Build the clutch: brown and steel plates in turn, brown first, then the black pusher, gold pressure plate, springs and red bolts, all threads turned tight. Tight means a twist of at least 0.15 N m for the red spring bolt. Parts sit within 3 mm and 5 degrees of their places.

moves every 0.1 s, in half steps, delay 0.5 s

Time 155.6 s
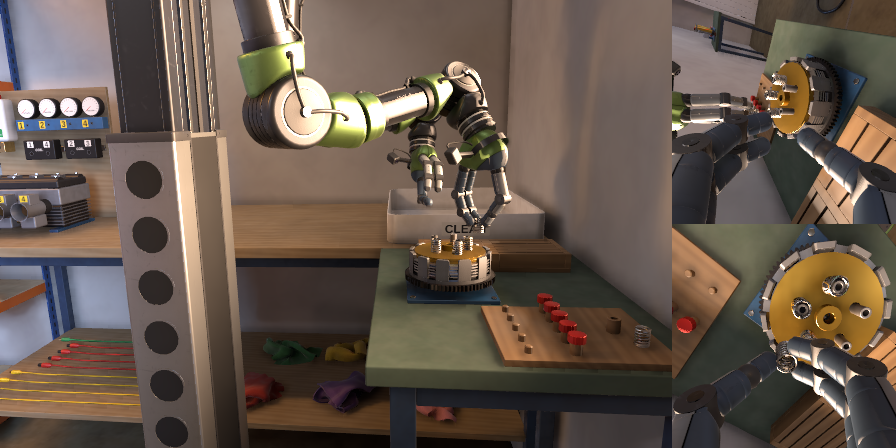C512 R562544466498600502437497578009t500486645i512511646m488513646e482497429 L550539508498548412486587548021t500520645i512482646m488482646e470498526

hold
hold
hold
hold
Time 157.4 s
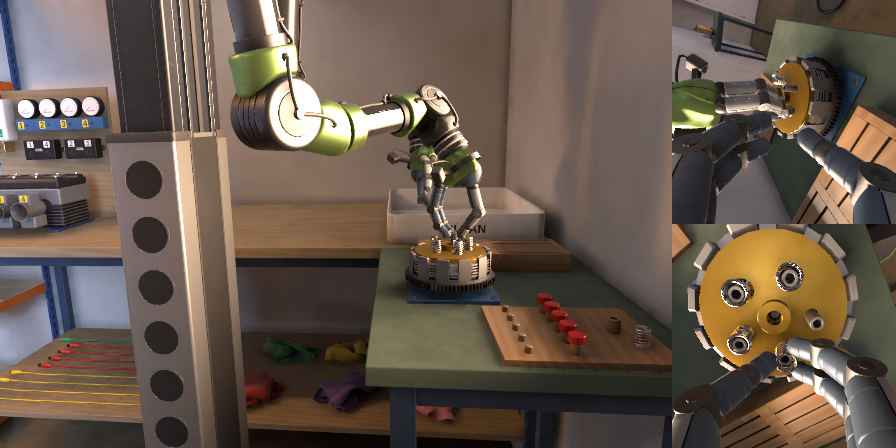C512 R556553479498600503419497558009t500486645i512511646m488513646e478497430 L550539508498548412486587548021t500520645i512482646m488482646e470498526

R498474500t500497500i500503500m500503500
R501464494t500496500i500504500m500504500
R518466467t500491500i500511500m500509500
R538480435500498500500t500493500i500509500
R554494406498496500500t500495500
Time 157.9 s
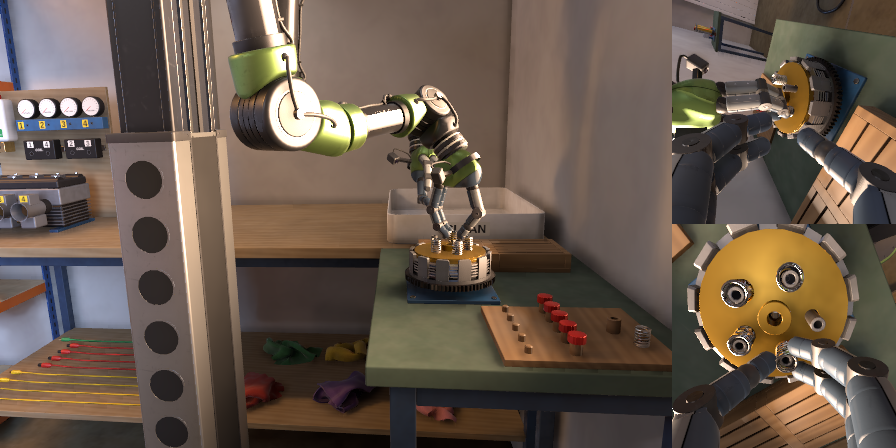C512 R556553479498600503419497558010t500485645i512512646m488514647e478497429 L550539508498548412486587548021t500520645i512482646m488482646e470498526

R564502391
R566510387498496498500
R566518385498494498500
R566524387
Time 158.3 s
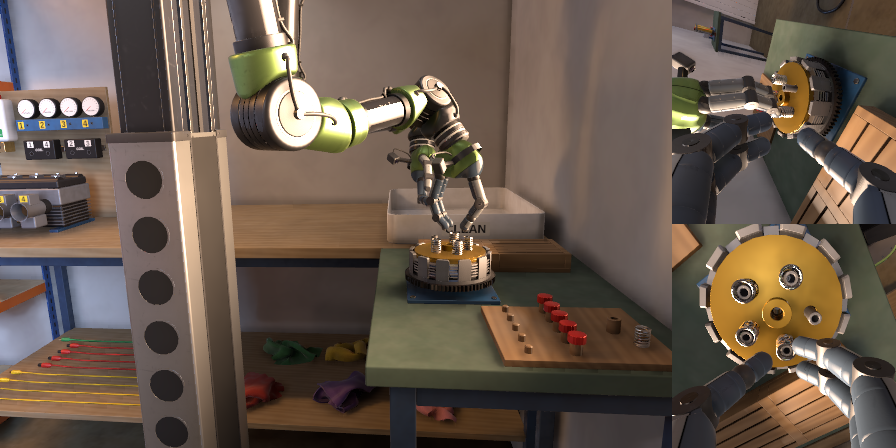C512 R557548477498600503419497558020t500480645i512517646m488518647e479497429 L550539508498548412486587548021t500520645i512482646m488482646e470498526

R566528387498496498500
R564532387498496496500
R562536387
R562536387
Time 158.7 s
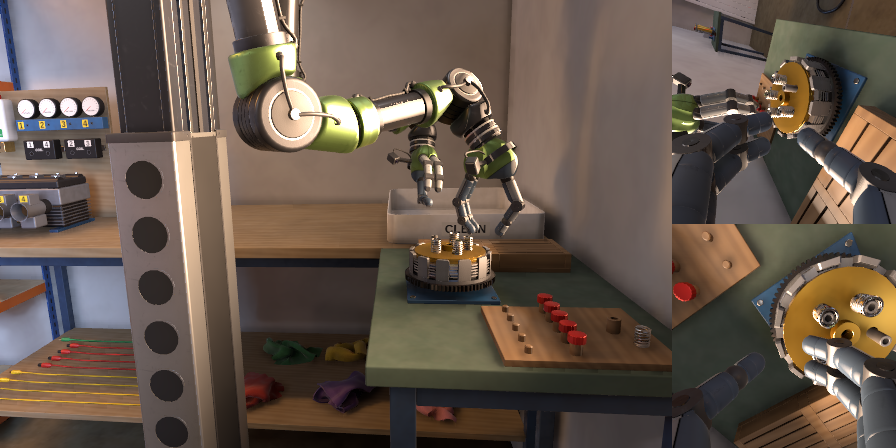C512 R567548460497600502418497557031t500475645i512523646m488524647e479497426 L550539508498548412486587548021t500520645i512482646m488482646e470498526

R564536387500498498500
R564536387499496496500
R562534389
R559530394
